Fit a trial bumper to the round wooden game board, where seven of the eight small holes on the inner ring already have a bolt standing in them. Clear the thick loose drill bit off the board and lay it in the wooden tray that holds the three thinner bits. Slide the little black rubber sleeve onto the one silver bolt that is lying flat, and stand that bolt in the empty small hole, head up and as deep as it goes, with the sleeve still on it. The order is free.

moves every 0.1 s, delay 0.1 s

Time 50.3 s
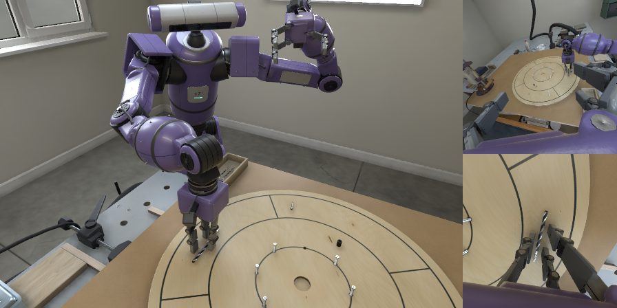C531 R485646380499600500411500546021e430597442 L549556481490537408401508514128e600601562

hold
R500502500500500500490
R500502500500500500490
R500502500500500500490
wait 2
R500502500500500500490
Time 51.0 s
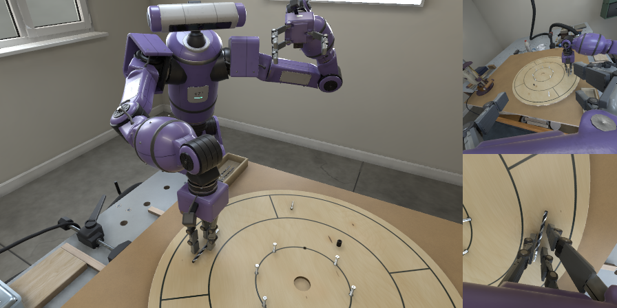C531 R485646380500600500411500546011e429597442 L549557480490537408401508514128e600601562

hold
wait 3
R500498500
R500493500
R500486500
R501481502499500499500
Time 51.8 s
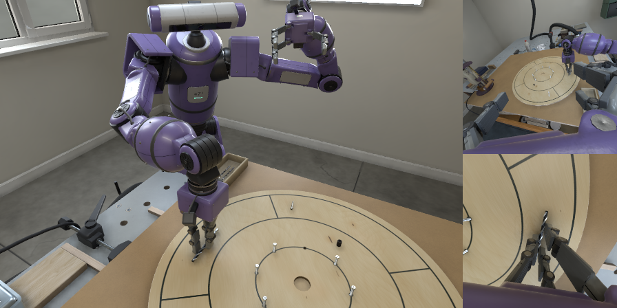C531 R485644380500600500411500546007e429595442 L549557480490537408401508514128e600601562

R502479507495500497500
R502480514491500495500
R501483520487500492500
R502485525484500490500e455523507
R503487530483500488500
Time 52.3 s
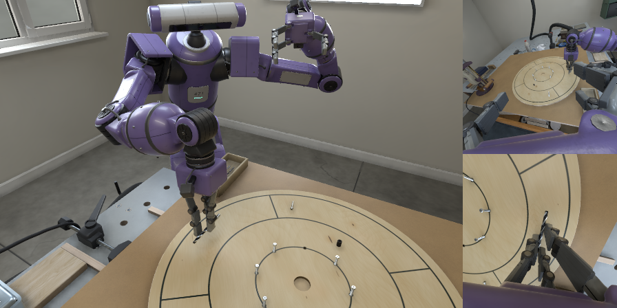C531 R486634386507599486412513545007e416598441 L549557480490537408401508514128e600601562

R503488532482500488500
R503488532481500488500
R504487532480500488500
R504487532481500488500
R504488532482499488500
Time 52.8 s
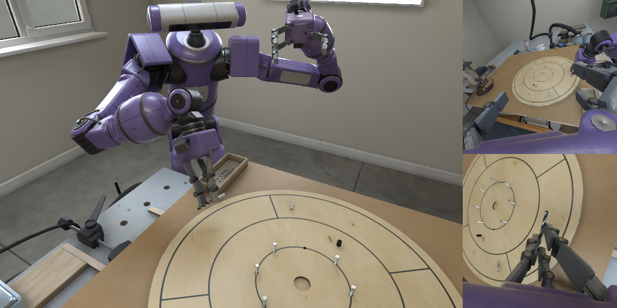C531 R487626405531580449420551532007e391612449 L549557480490537408401508514128e600601562

R503490532486499490500
R503493533492500494500
R503497533500500500500
R504502533509500506500
R504506533516500510500e522481484
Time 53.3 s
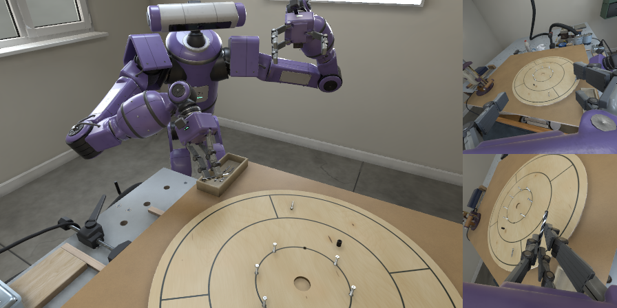C531 R489622423539568438426563523007e391616451 L549556480490537408401508514128e600601562

R503508534520500512500e521466481
R501507534521500513500e520464483
R501507535522500513500e522467486
R502507535522500513500e522468488
R502507534521500513500e519469489
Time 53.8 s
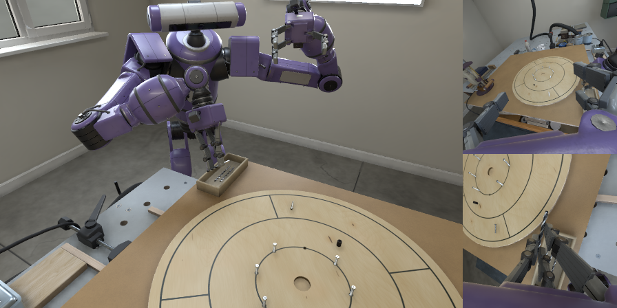C531 R489626440523590463416537540007e400603444 L549556480490537408401508514128e600601562

R501507532520500512500e518472492
R501508530519500511500e515476494
R501509523515500508500e511481497
R501511515510500506500e506487498
R501510508e502490499
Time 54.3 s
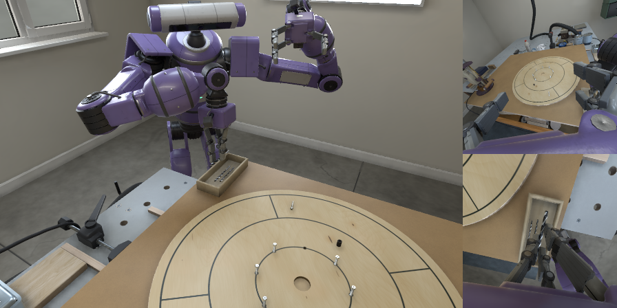C531 R490631458502600497412503547007e409588441 L549556480490537408401508514128e600601562

R500508503502500501500e500494500
R500504500e498496500
hold
hold
R500499500
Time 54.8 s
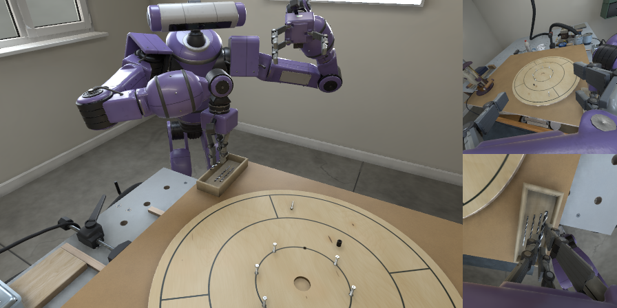C531 R490634459500600500412500547007e409586440 L549557480490537408401508514128e600601562

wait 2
R500503500
R500506500
R501511500500499500500
R501515500
R500516500
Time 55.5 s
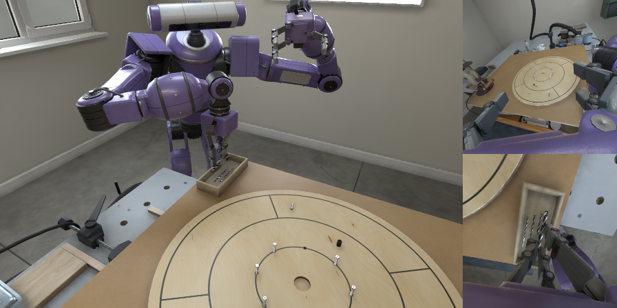C531 R490638459500600500411500546007e409588441 L549557480490537408401508514128e600601562

R500515501
R500513501
R500510500
R500506500
R500503500500500500506
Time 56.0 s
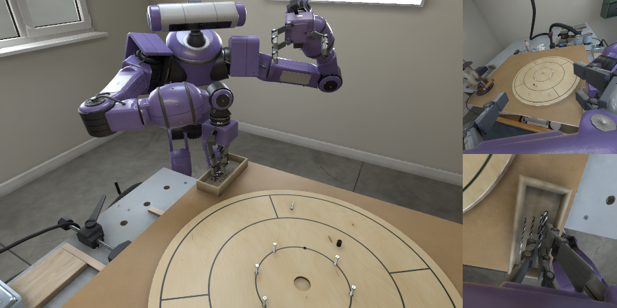C531 R490645459500600500411500546007e408592441 L549557480490537408401508514128e600601562

hold
hold
hold
R500500499
hold
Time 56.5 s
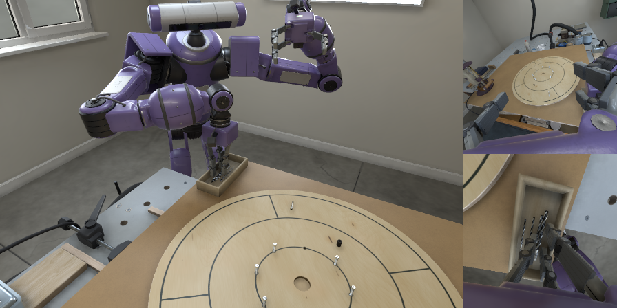C531 R490645459500600500411500546013e408592441 L549557480490537408401508514128e600601562

hold
hold
R500498500 L500504496501498502460
R500495500 L499509491502496506460
R500489500 L498517483503492510460
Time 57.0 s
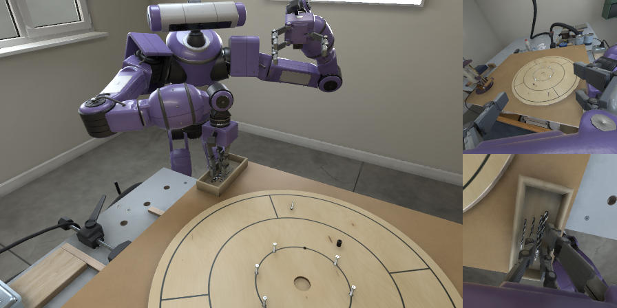C531 R490644459500600500411500546013e408592441 L549558478491538408401503511128e600600563

R500485500500500500526 L498523476505488514500
R499478500500500499500 L497529470506485517460
R499472499500499498500 L496533466506483520460
R499468495500498495500 L495535464505482521460
R498468491499497491500 L496535464504481521460e501471486
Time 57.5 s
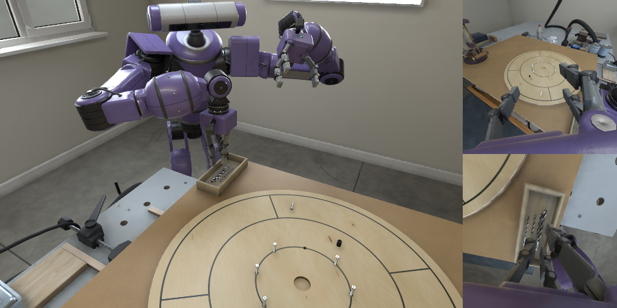C531 R490631458504600500411504545020e406585441 L548575461503547412407470481088e601590562

R495471486497495486500 L497534465503481520460e499484473
R494475483496493482500 L497534466503481520460e496503459
R494477480496492480500 L496534465503481520460e492521449
R493477479495491478500 L496534464502480519478e486533444
R493477478494491477500 L495533467504480518500
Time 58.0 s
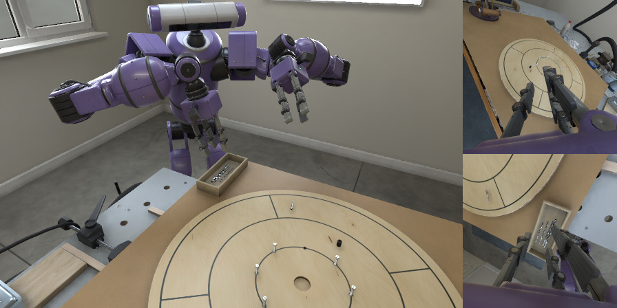C531 R488618450533594496412533533039e389583445 L547592444515554417433444451024e600590545

R492477479494492478500 L494532470506481518500
R492476479493493478500 L494529475509483518500
R493477479492493478500 L495526479513486517500
R494479480492494480500e467504526 L495524482515487516500e482505468
R494482483493496482500 L495523483516487516500e486493472
